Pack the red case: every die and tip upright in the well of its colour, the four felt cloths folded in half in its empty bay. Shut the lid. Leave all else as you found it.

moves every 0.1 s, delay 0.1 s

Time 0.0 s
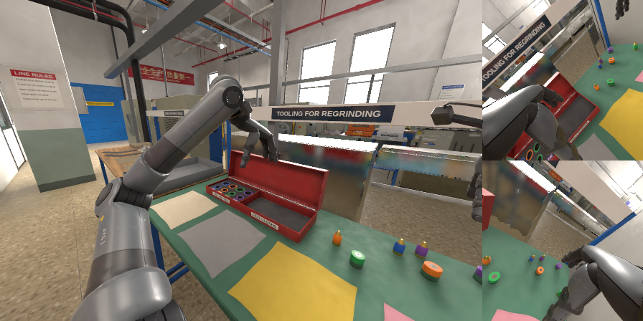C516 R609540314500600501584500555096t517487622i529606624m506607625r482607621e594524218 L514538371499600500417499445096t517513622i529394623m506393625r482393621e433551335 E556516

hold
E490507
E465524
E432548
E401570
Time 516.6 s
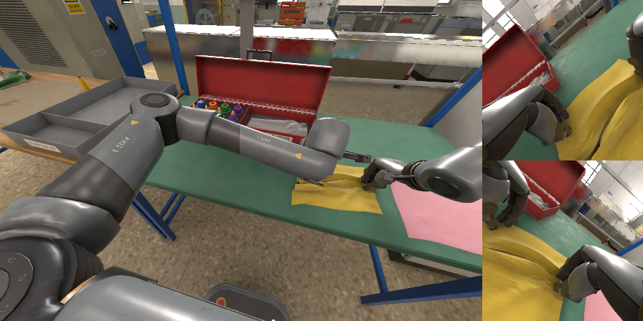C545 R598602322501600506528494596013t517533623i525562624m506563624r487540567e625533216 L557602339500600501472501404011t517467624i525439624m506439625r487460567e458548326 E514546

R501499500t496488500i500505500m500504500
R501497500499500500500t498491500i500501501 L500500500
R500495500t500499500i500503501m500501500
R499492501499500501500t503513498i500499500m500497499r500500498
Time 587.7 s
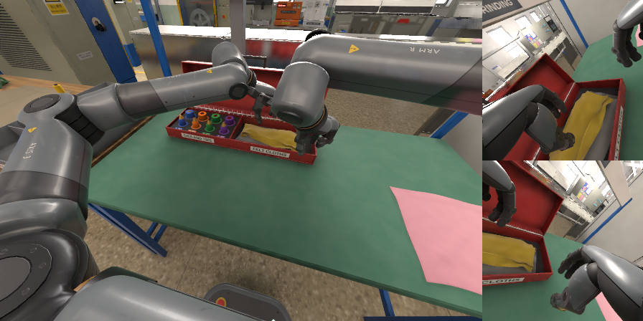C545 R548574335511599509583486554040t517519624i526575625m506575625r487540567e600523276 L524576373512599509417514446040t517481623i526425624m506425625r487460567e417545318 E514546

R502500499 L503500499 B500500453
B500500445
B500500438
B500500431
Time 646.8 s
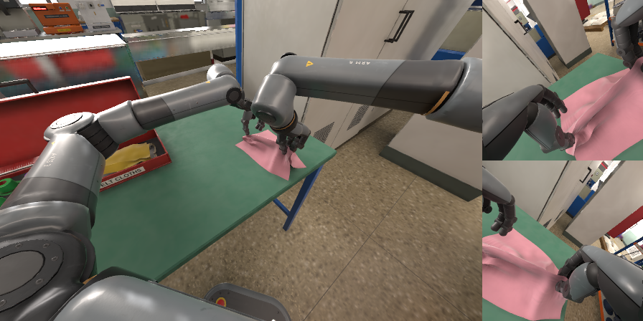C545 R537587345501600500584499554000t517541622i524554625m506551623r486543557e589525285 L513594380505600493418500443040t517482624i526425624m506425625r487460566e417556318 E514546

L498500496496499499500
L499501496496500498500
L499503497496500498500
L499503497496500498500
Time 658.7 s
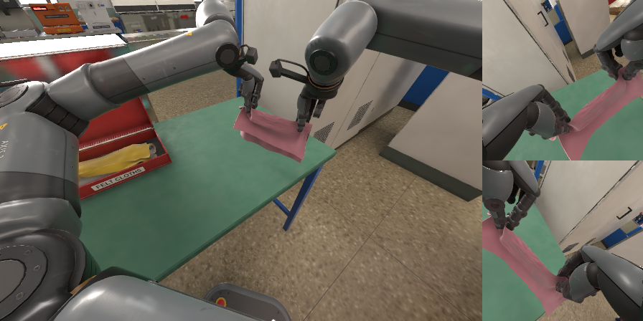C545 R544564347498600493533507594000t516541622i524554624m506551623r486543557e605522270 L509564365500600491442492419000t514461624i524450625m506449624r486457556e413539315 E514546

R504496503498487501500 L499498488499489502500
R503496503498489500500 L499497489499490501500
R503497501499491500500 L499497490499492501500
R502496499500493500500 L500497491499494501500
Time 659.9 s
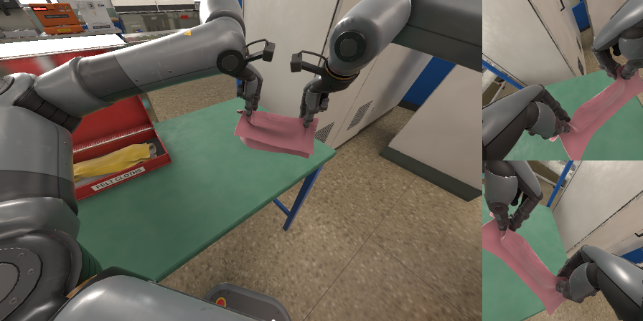C545 R546562346499600491516509598000t516541622i524554624m506551623r486543557e608523267 L508561358500599489456490411000t515460624i524450625m506449624r486457556e413536314 E514546

hold
hold
hold
hold
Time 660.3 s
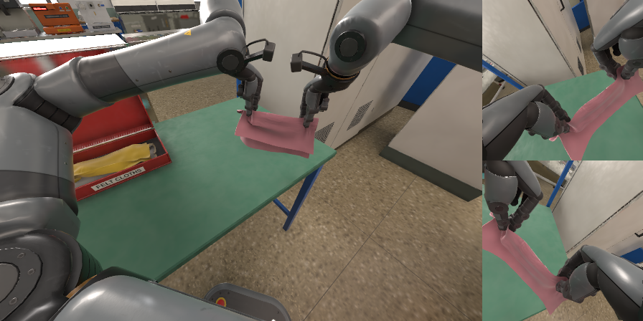C545 R546562346499600491516509598000t516541622i524554624m506551623r486543557e608523267 L508561358500599489456490411000t515460624i524450625m506449624r486457556e413536314 E514546

hold
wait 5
B500500505
B500500515
B500500527
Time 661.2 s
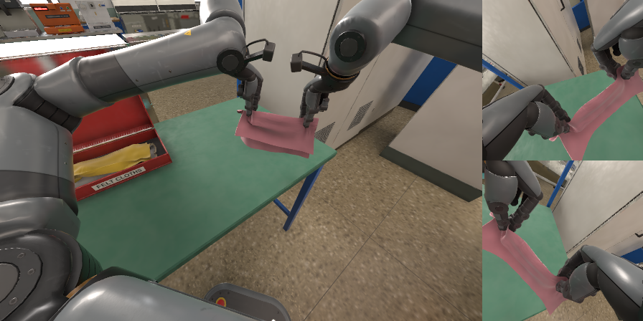C545 R546562346499600491516509598000t516541622i524554624m506551623r486543557e608523267 L508561358500599489456490411000t515460624i524450625m506449624r486457556e413536314 E514546

R498500500500499500500 L498500500 B500500538
B500500547
B500500556
R499500500 B500500563
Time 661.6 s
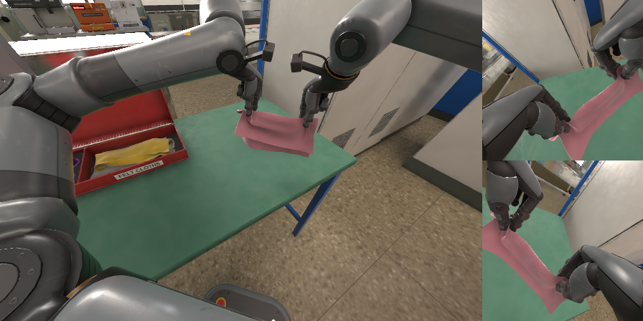C545 R546562346499600491515509598000t516541622i524553624m506551623r486543557e608523267 L508561358500599489456490411000t515460624i524450625m506449624r486457556e413536314 E514546

L499499499500499500500 B500500569
B500500574
R499499500 L499500500m500518489 B500500579
L499500500 B500500581
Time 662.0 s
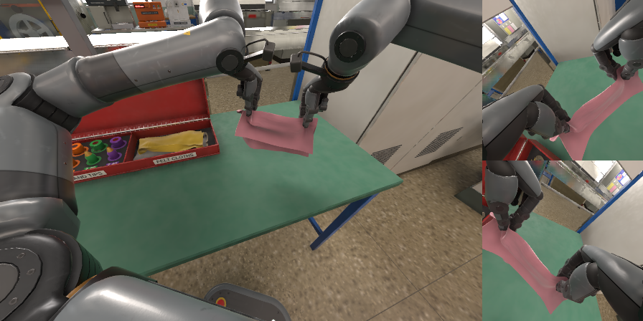C545 R545562346499600491516510598000t516541622i524553624m506551623r486543557e610523264 L508561358500599489456490411000t515460624i524449625m506449624r486457556e416536317 E514546

B500500582
B500500581
B500500580
B500500576
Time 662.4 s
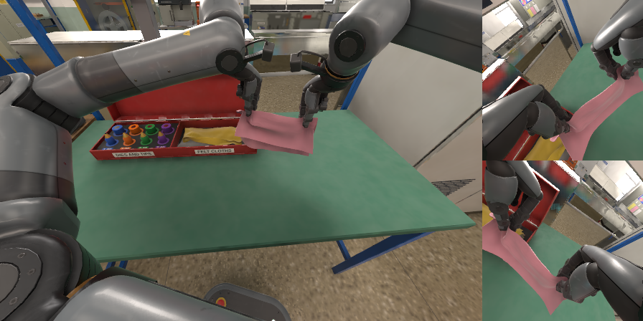C545 R545562346499600490516510598000t516541622i524553624m506552623r486543557e609523264 L508561358500599489456490411000t515460624i524449625m506449624r486457556e415536316 E514546

B500500571
B500500564
B500500557
B500500548
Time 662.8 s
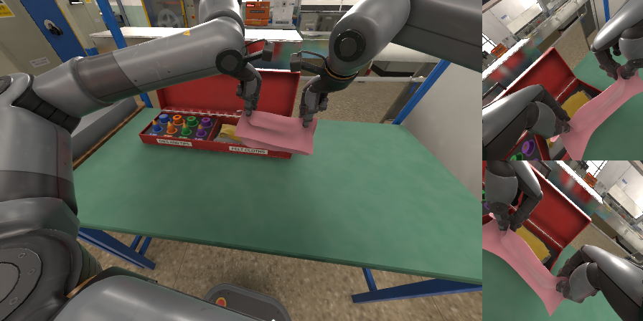C545 R545562346499600490516510598000t516541622i524553624m506552623r486543557e608523267 L508561358500599489456490411000t516460624i524449625m506450624r486457556e413536314 E514546

R501500499 B500500539
L502500500 B500500529
B500500519
R502500500
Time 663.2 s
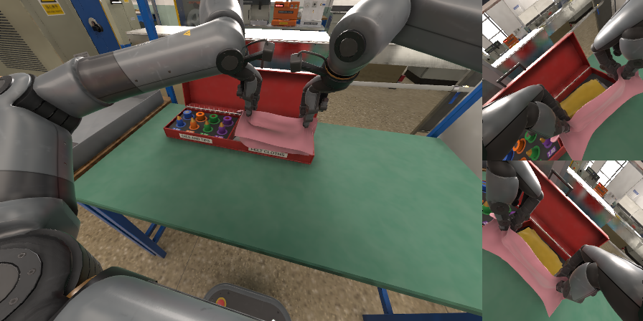C545 R546562346499600491516509598000t516541622i524553624m506552623r486543557e608523267 L508561358500599489456490411000t516460624i524449625m506450624r486457556e413536314 E514546

L502499499
hold
R501500499
L499500500500501500500
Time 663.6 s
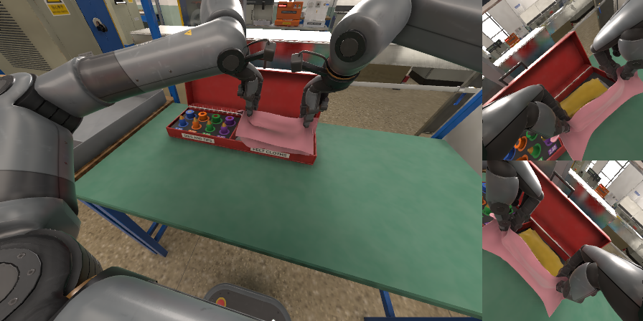C545 R546562346499600491516509598000t516541622i524553624m506552623r486543557e608523267 L509561358500599489456490411000t516460624i524449625m506450624r486457556e413536314 E514546

hold
hold
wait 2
R500502501 L500502501
R500505502 L500506502
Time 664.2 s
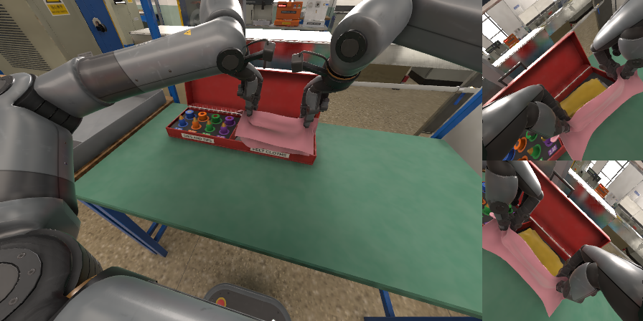C545 R546562346499600491516509598000t516541622i524553624m506552623r486543557e608524267 L508561358500599489456490411000t516460624i524449625m506450624r486457556e413537314 E514546

R500509504499500500500 L501510503499500500500
R501512506 L501513505499500501500
R501514508499499500500 L502515508499499501500
R502514510498499501500 L503515509499499501500
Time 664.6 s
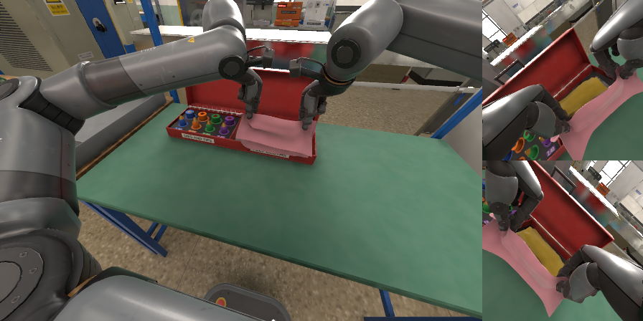C545 R546567349499599489515511598000t516542622i524553624m506552623r486543557e608525269 L509567360499599488456488411000t516460624i524449625m506450624r486457556e414539315 E514546

R503512512498500501500 L504513511498500501500
R504510513498500500500 L504511514498500501500
R503509514498500500500 L504510515498500501500
R503509515498500500500 L504509515498500501500
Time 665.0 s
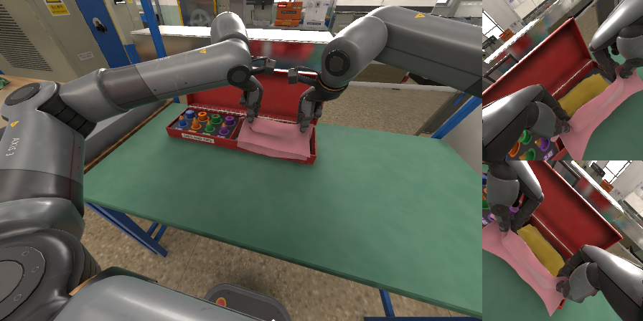C545 R548571353499599486515514598000t516542622i524553624m506552623r486543557e606528272 L510571365497599485456485411000t516460624i524449625m506450624r486457556e417541318 E514546

R504509515498500500500 L504509515498500500500
R504509515498500501500 L505510515498500500500
R504509514498500501500 L504510515498500501500
R504509514498500500500 L504510515498500502500
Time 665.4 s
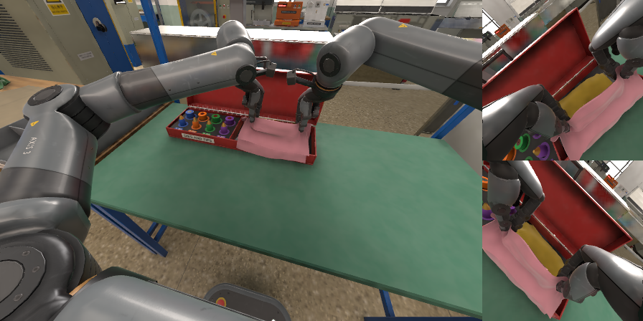C545 R549575360498598483515517597000t516542622i524553624m506552623r486543557e604531276 L512576371496598482456482412000t516460624i524449625m506450624r486457556e422543320 E514546

R504509515497500500500 L504509515498500501500
R504509515497500500500 L505510515498500501500
R504510514497500501500 L505510515497500501500
R504510514497500501500 L504509514497500501500
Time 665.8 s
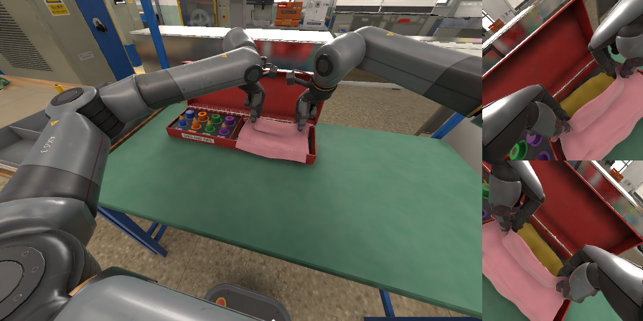C545 R551579366498598478515522596000t516542622i524553624m506552623r486543557e600533281 L514580377494597478457478413000t516460624i524449625m506450624r486457556e428545323 E514546

R504509515497500500500 L504509515497500502500
R504508515497500500500 L504509515498500502500
R503509515497500500500m500483490 L505509515498500501500e517498504
R504509515498500501500 L505509515498500501500e518499504
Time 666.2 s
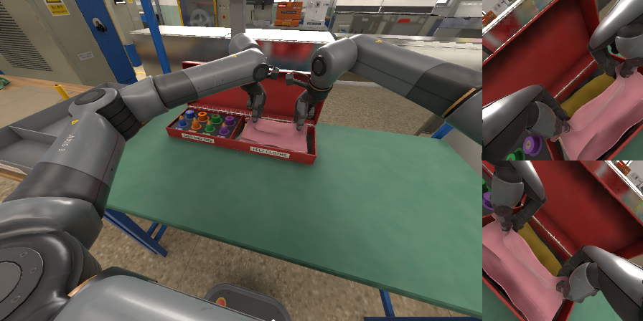C545 R553583372497596473515527595000t516542622i524553624m506552624r486543557e594536285 L516584384492596474457473414000t516460624i524449625m506449624r486457556e436545324 E514546

R504508514498500501500i498480490 L504507515498500501500
R504506514498500500500 L504507514498500501500
R503505511 L503506512
R501504508499500500500 L502504508499499501500
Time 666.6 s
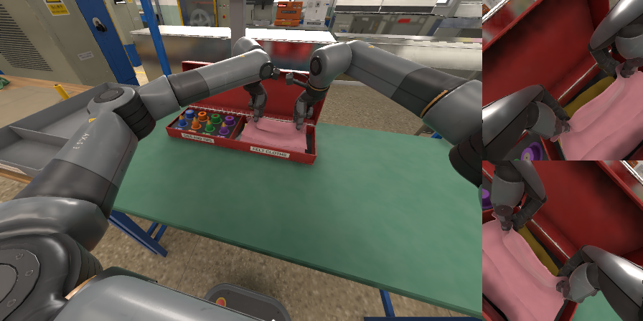C545 R555586378496595470514531594000t516542622i524553624m506552624r486543557e589539289 L518587390490595470457469415000t516460624i524449625m506449624r486457556e443546326 E514546

R501502504 L501501504
R501501502 L501500502500500500500
hold
hold
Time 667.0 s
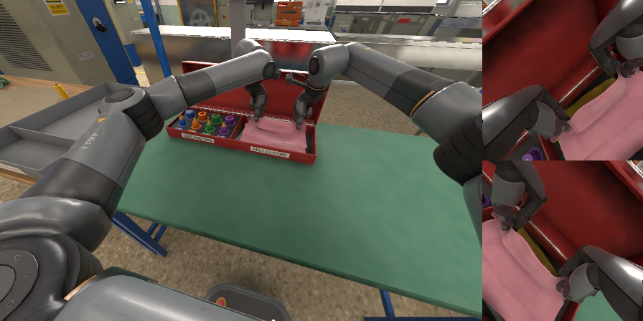C545 R555587380496595469514531594000t516542622i524553624m506552624r486543557e587539290 L518588392490595469458468415000t516460624i524449625m506449624r486457556e445546326 E514546

L500500500
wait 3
R499499500
R499499499
R500499499
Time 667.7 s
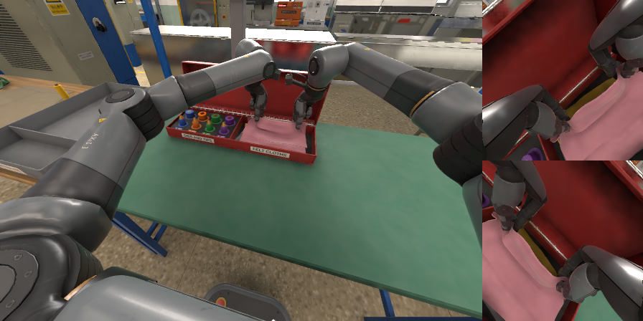C545 R555587380496595469514531594000t516542622i524553624m506552624r486543557e588539290 L519588392490595469458468415000t516460624i524449625m506449624r486457556e445546326 E514546

hold
hold
hold
R499501499 L499500499
R499501498 L499501498
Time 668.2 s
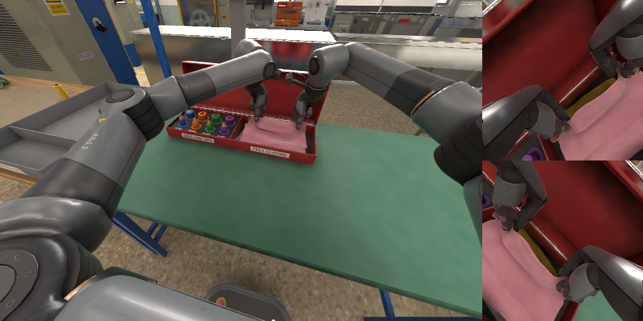C545 R555587380496595469514531594000t516542622i524553624m506552624r486543557e588539290 L519588392490595469458468415000t516460624i524449625m506449624r486457556e445546326 E514546

R499502497 L499503496
R499504496 L499504495
R498505495 L498505495
R498504494 L497505494
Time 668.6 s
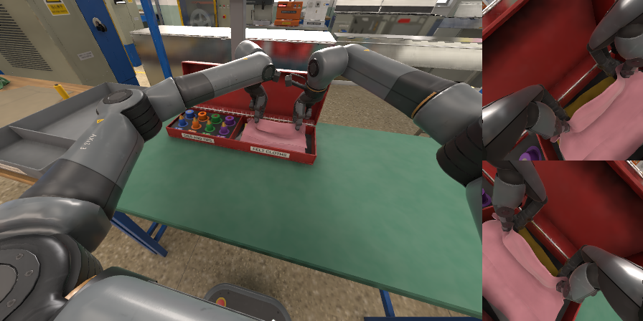C545 R554588378496595469514531594000t516542622i524553624m506552624r486543557e589540289 L518589390490595470458468415000t516460624i524449625m506449624r486457556e443547326 E514546

R498503494 L497505494
R498504495 L499504494
R499503496 L499503496
R500503497499500500500 L499502497
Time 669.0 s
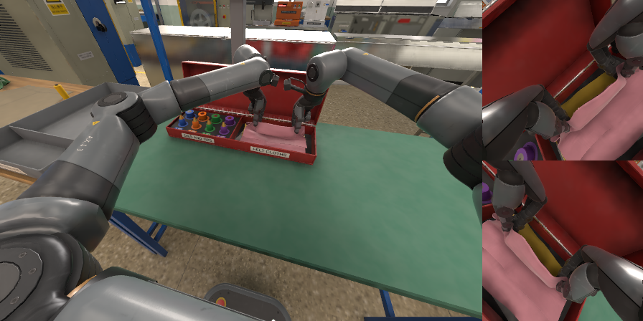C545 R553590376496595469514531594000t516542622i524553624m506552624r486543557e591540288 L517591388490595470458468415000t516460624i524449625m506449624r486457556e440548325 E514546

L499502498
hold
hold
hold
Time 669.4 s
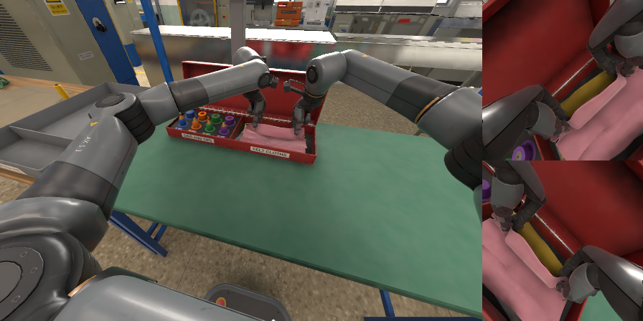C545 R553590375496595468514532594000t516542622i524553624m506552624r486543557e591540288 L517592387490595469458468415000t516460624i524449625m506449624r486457556e439548325 E514546

hold
hold
R499498499501500500500 L500498499
R499496497 L499496497501500500500
R499493495502500500500 L499493495502500499500
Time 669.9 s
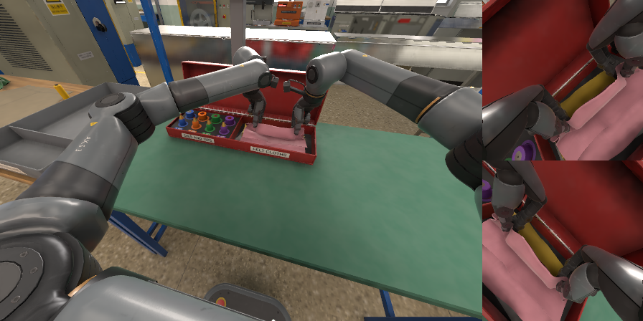C545 R553590375496595469514531594000t516542622i524553624m506552624r486543557e592540287 L517591387490595470458469415000t516460624i524449625m506449624r486457556e439548325 E514546

R499491494503500500500 L498491494503500498500
R498489494504500499500 L498489494503500498500
R498489493504500499500 L498489494503500499500
R498489493504500500500 L497489493504500499500
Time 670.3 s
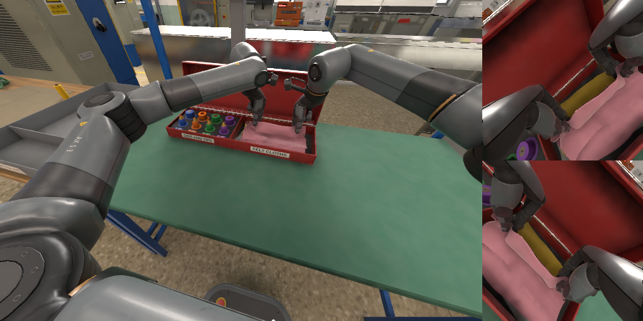C545 R553586373497597474515526595000t516542622i524553624m506552624r486543557e595537285 L516587384492596474457473414000t516460624i524449625m506449624r486457556e434547324 E514546

R498489493504500500500 L498489493504500498500
R498489492503500499500 L498490493504499498500
R498491492503500499500 L498491493503499498500
R498492492504500500500 L498492493503500498500
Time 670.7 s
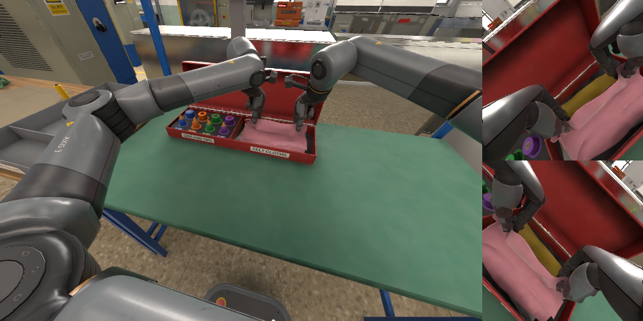C545 R552581370498598480515521597000t516542622i524553624m506552624r486543557e599534282 L515583382495598480457480412000t516460624i524449625m506450624r486457556e429546323 E514546

R498492492504500500500 L498493494504500498500e489494496
R498492492504500499500 L498493494504500499500e490494496
R498492492504500499500 L497493494504500499500
R498493492504500500500 L498493494504500498500
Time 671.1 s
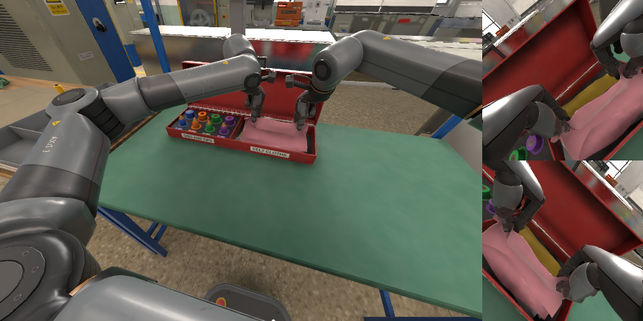C545 R551578366499599486515514598000t516542622i524553624m506552624r486543557e602532278 L514580379497599486456486411000t516460624i524449625m506450624r486457556e425544321 E514546

R498494492504499500500 L498493494503500498500
R498494492504500499500 L499494494503500498500
R498494492504500499500 L498496495504500498500
R498498494504500499500 L499501496504500498500
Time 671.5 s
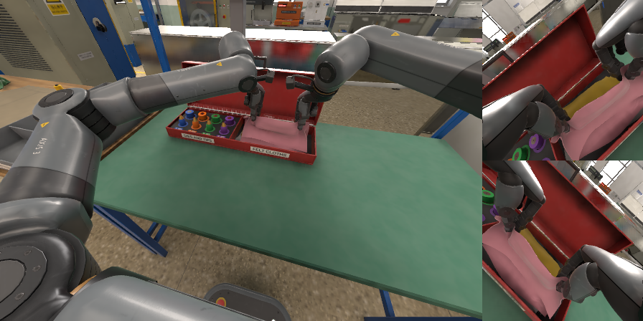C545 R550575363500600493515507599000t516541622i524553624m506552623r486543557e605531275 L514578377501600492456493411000t516460624i524449625m506450624r486457556e421544320 E514546

R499502496504500499500 L499504498503500498500
R500505499503500500500 L500507499502500499500
R500506500502500500500 L500506500
R500504500 L500504501501500500500
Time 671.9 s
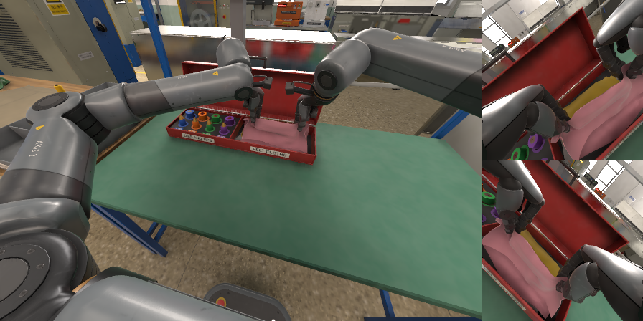C545 R550577363500600497515503599000t516541622i524553624m506552623r486543557e606531274 L514580377502600494456496410000t516460624i524449625m506450624r486457556e419546319 E514546

R500502500
hold
hold
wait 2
R499500499 L500500498
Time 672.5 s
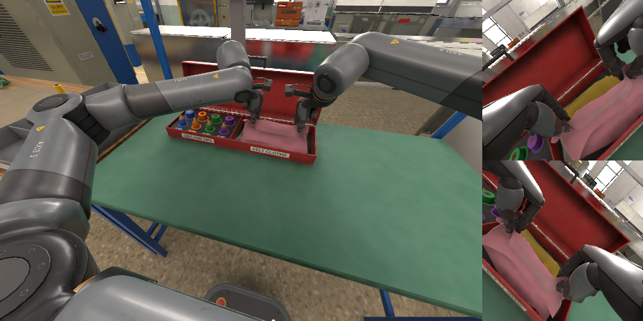C545 R550578363500600497515503599000t516541622i524553624m506552623r486543557e606531274 L514580377502600495456497410000t516460624i524449625m506450624r486457556e419546319 E514546

R499499497 L499499497
R499499494 L498499495
R498499493501500500500 L498498493
R498500492 L498499492
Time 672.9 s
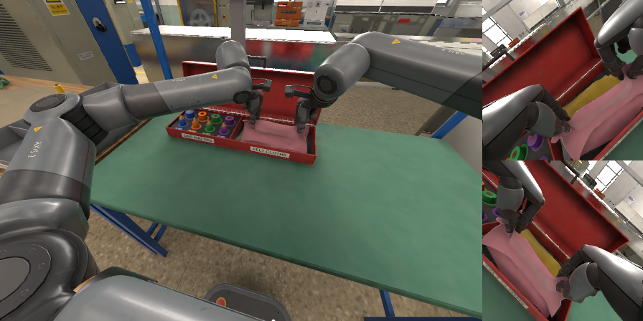C545 R549578361500600497515503599000t516541622i524553624m506552623r486543557e607531273 L513580375502600495456497410000t516460624i524449625m506450624r486457556e417546318 E514546

R498500493 L498500493
R499503495 L499503495501500499500
R499506497501500500500 L500506497
R500508499 L500508499501500500500
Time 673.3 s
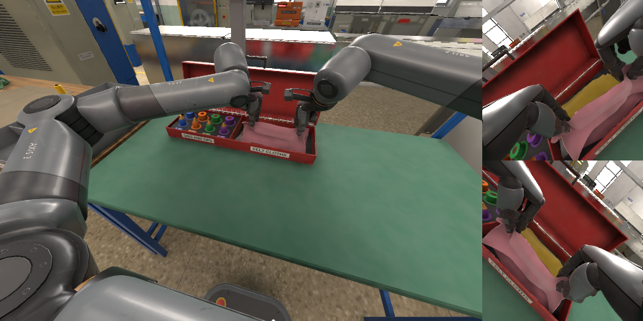C545 R549579359500600498515502599000t516541622i524553624m506552623r486543557e608531272 L513581373503600496456498410000t516460624i524449625m506450624r486457556e416546317 E514546

R500508500501500500500 L500507500501500500500
R501508500501500500500 L500507500501500499500
R500507499 L499508500
R500506500501500500500 L500507500501500500500
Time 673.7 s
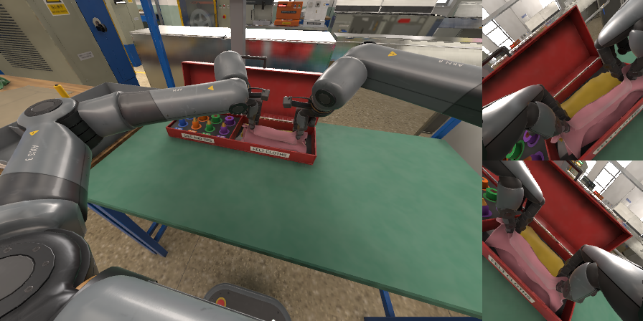C545 R549582359500600500515500599000t516541622i524553624m506551623r486543557e608532272 L512585373504600497456500410000t516460624i524449625m506450624r486457556e415548317 E514546

R500505500e500498499 L500504499
R500503500501500500500 L500503499501500500500
hold
R500500500
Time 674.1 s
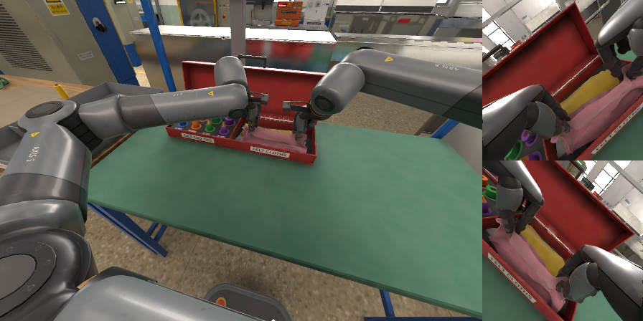C545 R549584359500600501515499599000t516541622i524553624m506551623r486543557e608531271 L512586373504600499455500410000t516460624i524449625m506450624r486457556e414548317 E514546

hold
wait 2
R500500501 L501500501
R500500502499500500500 L501500502499500500500
R501500504498500500500 L501500503498500501500
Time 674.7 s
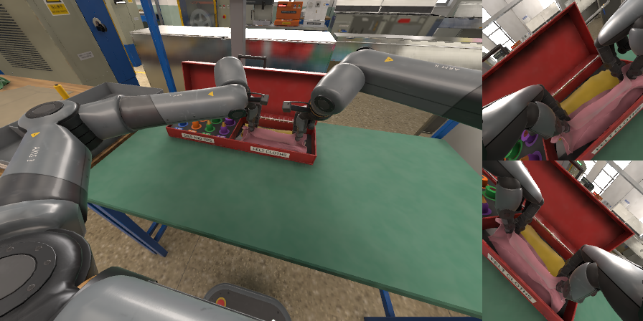C545 R549584359500600501515499599000t516541622i524553624m506551623r486543557e608532272 L513586373504600498455500410000t516460624i524449625m506450624r486457556e415549317 E514546

R502500505497500500500 L501500505497500501500
R502500506496499500500 L502500506497499501500
R501501507496499500500 L502500506497500502500
R501501507497500501500 L502501506496500502500
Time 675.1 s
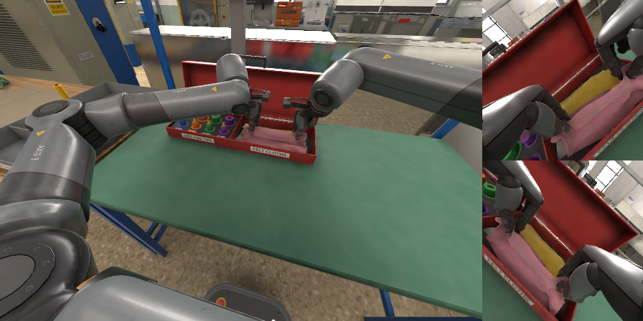C545 R549584361500600496515504599000t516541622i524553624m506552623r486543557e606532274 L513586375502600494456496410000t516460624i524449625m506450624r486457556e418548319 E514546

R502501507497500501500 L502501506496500501500
R502501507496500501500 L502500506497500501500
R502501507496500500500 L502500506497500502500
R502501507496500500500 L502501506497500502500
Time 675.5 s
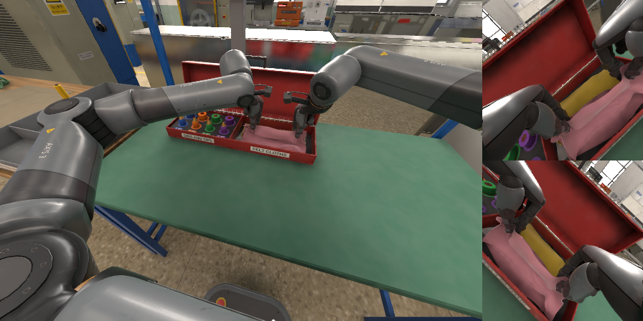C545 R550584365499599489515511598000t516542622i524553624m506552624r486543557e604533277 L514586378499599488456489411000t516460624i524449625m506450624r486457556e422548321 E514546

R502502507497500500500 L502502506497500502500
R501502506497500501500 L502502505497500501500
R501503506496500501500 L502502505497500501500
R502503507496500500500 L501502505497500502500
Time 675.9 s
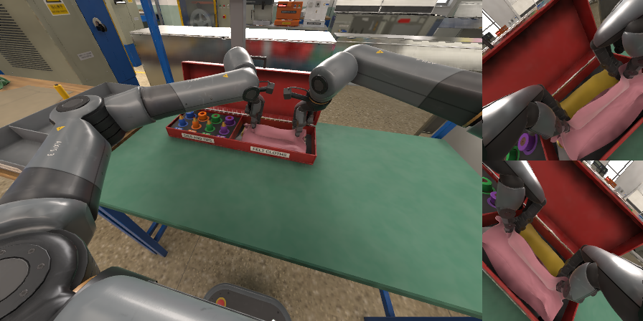C545 R551585367498599484515516598000t516542622i524553624m506552624r486543557e602535279 L515587380497599483456484412000t516460624i524449625m506450624r486457556e426548322 E514546

R502503506496500500500 L501503505496500502500
R502503506497500501500 L501503505496500501500
R501503506497500501500 L502503504497500501500
R501503505497500500500 L502502504497500502500e510496503
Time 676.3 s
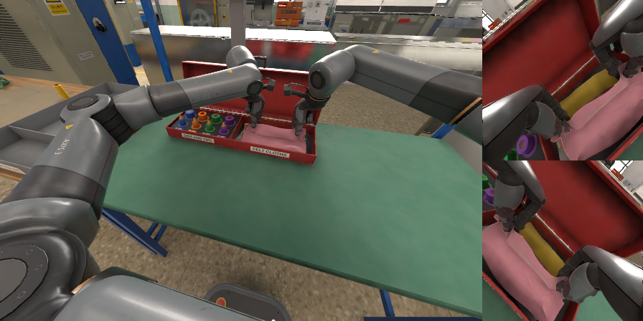C545 R552587369497598479514521597000t516542622i524553624m506552624r486543557e599536282 L515588382495597478456478413000t516460624i524449625m506450624r486457556e430548323 E514546

R501503505496500500500 L501503505497500502500
R502504505496500501500 L501504505497500502500
R502505506496500501500 L501505505497500502500
R501505505497500500500 L502504504497500501500
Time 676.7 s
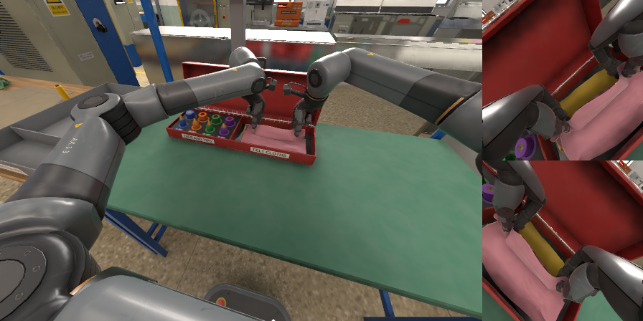C545 R552589371496596474514527595000t516542622i524553624m506552624r486543557e596538285 L516591384492596474457473414000t516460624i524449625m506450624r486457556e434548324 E514546

R501505504497500500500 L501503503497500501500
R501503503497500500500 L501502502497500501500
R501502503 L501502502
hold
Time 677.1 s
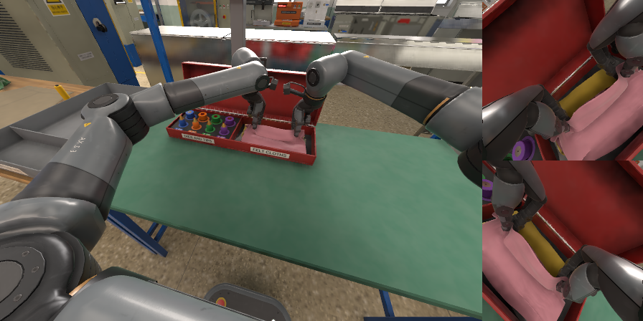C545 R553590373496595469514531594000t516542622i524553624m506552624r486543557e593539287 L516592385490595470458468415000t516460624i524449625m506450624r486457556e437548325 E514546

L500500501500500501500
R500500500500500500500 L500500500
hold
hold
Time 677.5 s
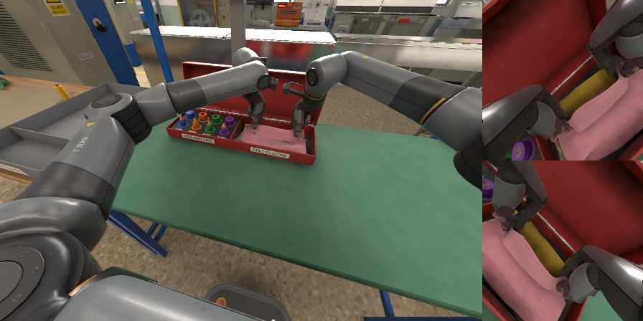C545 R553591374496595469514531594000t516542622i524553624m506552624r486543557e593539287 L516592385490595469458468415000t516460624i524449625m506450624r486457556e437548325 E514546

hold
Rt506530484i499484492m500486492 L500499501t506463481i498520491m500515491r500500501
R500499502t503511494i500497497m500500497r500499504 L500499502t503483492i500502498m500501496r500501504
R501500503t501488500i501513500m500515500r500500507 L501500503t501509499i501487501m500484500r500502508
R501500504t501480502i502516500m500520501r500498509 L501500504t501519499i502481500m500479500r500501507
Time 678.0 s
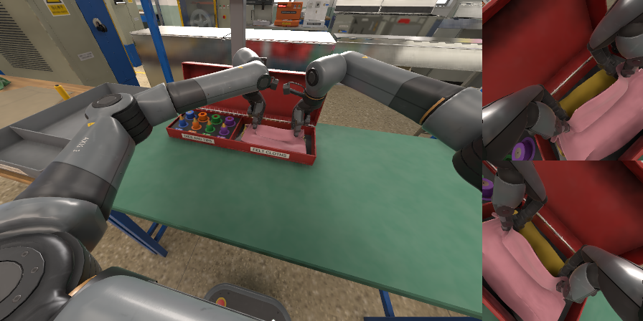C545 R553591374496595469514531594000t517542621i524555624m506554623r487542559e592539287 L516592386489595470458468415000t516459624i524446626m506447624r487458559e438548325 E514546

R501500505t500476503i502518501m500520502 L501500505t501523500i502481499m500479501r500500506
R501499505t500486501i501510500m500509501 L502499505t500515501i501488499m500490501r500501504
R501499505t500495500i500504500 L502500505t500505500i500496499m500498500
R501500505m500499500r500500501 L502500505r500501501
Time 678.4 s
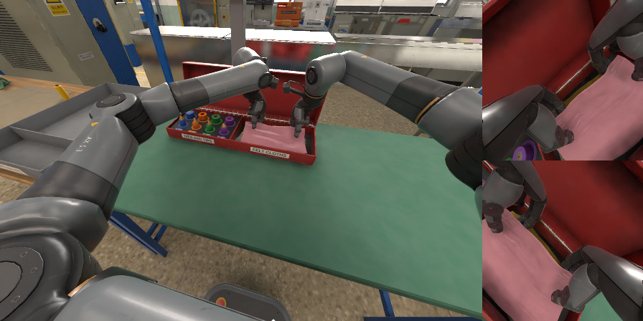C545 R554591376496595469514531594036t517521623i526573624m506573624r487540566e591540288 L517592388489595469458468415036t517480624i526427625m506427625r487460567e441548325 E514546

R501500505t500501500i500499500 L501500506t500499500m500501500
R501500505 L501500506
R502499505 L502500506
R502499505 L502500505
